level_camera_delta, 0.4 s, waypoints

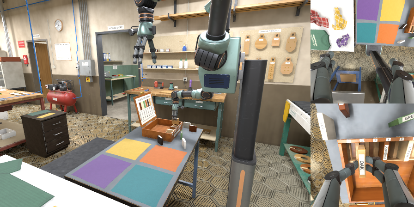R 190 534 1558, 0 100 0, -42 -1 -91, 11, tips 0 -15 145, 12 13 146, -12 13 147. L -36 -4 751, 0 100 0, 44 0 90, 126, tips 0 75 145, 12 -74 147, -12 -74 147. Base. Camera 1458, 0 24 97, 100 0 0

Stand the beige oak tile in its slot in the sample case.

R500516500500500500489t500516493i500489496m500486494 L500500500 B500500500
